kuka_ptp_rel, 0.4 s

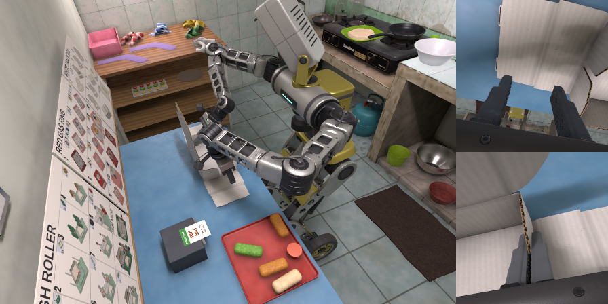R joints 105 50 -124 134 30 -70 103, 458 -179 34, 75 0 -67, 0 -100 0, 2. L joints 98 35 -92 97 -73 96 -116, 413 127 85, -19 0 -98, 1 -100 0, 47. Torso joints 309. Base. Camera 598 783 832, -20 -70 -68, -93 36 -9

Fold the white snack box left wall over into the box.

R: PTP_REL {A1 -0.35, A2 1.96, A3 0.10, A4 0.24, A5 -1.03, A6 2.28, A7 0.34}
R: GRIP(0.0)
L: PTP_REL {A1 -1.53, A2 15.05, A3 -3.16, A4 5.46, A5 -11.47, A6 -6.95, A7 -10.39}
L: GRIP(65.1)
